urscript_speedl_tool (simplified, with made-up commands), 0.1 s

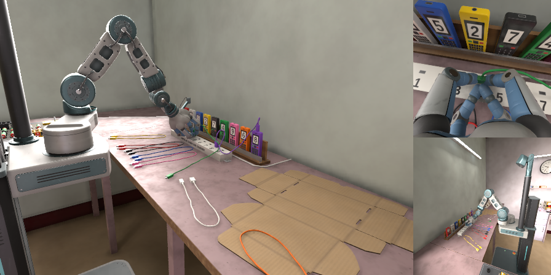R -63 369 1244, 50 74 45, 11 46 -88, 6, tips 0 -21 155, 17 0 155, 0 3 149, -10 0 153. Base. Camera 416, 0 30 95, 100 -1 0

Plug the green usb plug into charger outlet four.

speedl(in_tool([0.010, 0.004, 0.004, 0.00, 0.00, 0.00]), a=5)
rq_move(255)
set_thumb([0.000, 0.000, 0.000])
set_index([0.000, 0.000, 0.000])
set_middle([0.000, 0.000, 0.000])
set_ring([0.000, 0.000, 0.000])
set_base([0.000, 0.000, 0.00])
